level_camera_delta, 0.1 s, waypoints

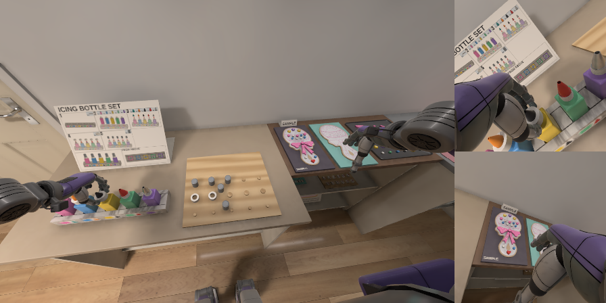R 394 368 312, 0 100 0, 34 0 94, 96, tips 15 -12 123, 21 106 124, 4 106 125, -13 107 122. L -435 488 231, 0 100 -1, 1 -1 -100, 26, tips 16 -24 124, 24 -66 125, 7 -65 125, -10 -42 56. Base. Camera 1429, 0 75 66, 100 0 0

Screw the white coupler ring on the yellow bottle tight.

R500499500500500500500t500500500 L499501500500515499486t501486496i499508498m500507498r500500500 B500499500
